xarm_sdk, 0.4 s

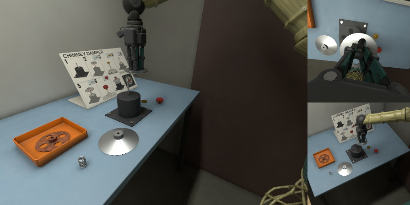R 760 -326 237, -1 -1 -100, -50 -87 1, 21. Camera 570 289 375, 15 -88 -45, -98 -18 3
arm.set_servo_cartesian([760.3, -326.5, 237.0, 179.4, 0.1, -29.8])
arm.set_gripper_position(161)

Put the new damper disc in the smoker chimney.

arm.set_servo_cartesian([766.2, -282.0, 221.7, 179.7, 0.2, -20.8])
arm.set_gripper_position(92)
